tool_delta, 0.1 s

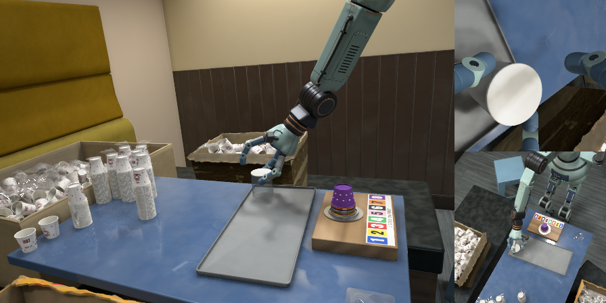R 49 338 900, -67 74 10, -25 -34 91, 72, tips 0 -44 146, 38 22 146, -38 22 146. Camera 419, -3 29 96, 99 10 0

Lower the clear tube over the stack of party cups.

R499499504499501500493t500504500i495497500m505497500
